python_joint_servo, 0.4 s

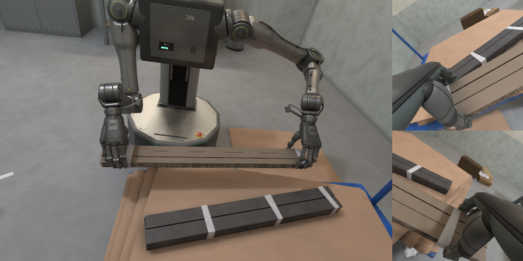R joints 14 -7 122 4 -98 -1, 563 -141 434, -1 14 -99, 99 16 1, 92, tips 18 1 148, 25 110 149, 5 111 149, -15 111 145, -33 111 128. L joints -19 72 114 52 -44 36, 452 577 432, 4 -12 -99, -99 -15 -2, 92, tips 18 0 148, 25 -110 150, 5 -110 150, -15 -111 145, -32 -109 129. Torso joints 324. Camera 1204 98 1125, -77 3 -63, -5 99 12
right.servo_j([0.249, -0.115, 2.129, 0.067, -1.716, -0.012])
right.gripper.move(0.092)
right.move_thumb(0.018, 0.001, 0.148)
right.move_index(0.025, 0.110, 0.149)
right.move_middle(0.005, 0.111, 0.149)
right.move_ring(-0.015, 0.111, 0.145)
right.move_little(-0.033, 0.111, 0.128)
left.servo_j([-0.326, 1.251, 1.993, 0.902, -0.771, 0.627])
left.gripper.move(0.092)
left.move_thumb(0.018, 0.000, 0.148)
left.move_index(0.025, -0.110, 0.150)
left.move_middle(0.005, -0.110, 0.150)
left.move_ring(-0.015, -0.111, 0.145)
left.move_little(-0.032, -0.109, 0.129)
torso.move(0.324)

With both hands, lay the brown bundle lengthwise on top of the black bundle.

right.servo_j([0.458, -0.153, 1.827, 0.036, -1.600, 0.013])
right.gripper.move(0.077)
right.move_thumb(0.019, 0.032, 0.147)
right.move_index(0.025, 0.095, 0.150)
right.move_middle(0.006, 0.104, 0.148)
right.move_ring(-0.015, 0.108, 0.145)
right.move_little(-0.033, 0.108, 0.130)
left.servo_j([-0.175, 1.225, 1.793, 1.014, -0.822, 0.494])
left.gripper.move(0.077)
left.move_thumb(0.020, -0.030, 0.148)
left.move_index(0.024, -0.096, 0.150)
left.move_middle(0.005, -0.103, 0.149)
left.move_ring(-0.015, -0.107, 0.145)
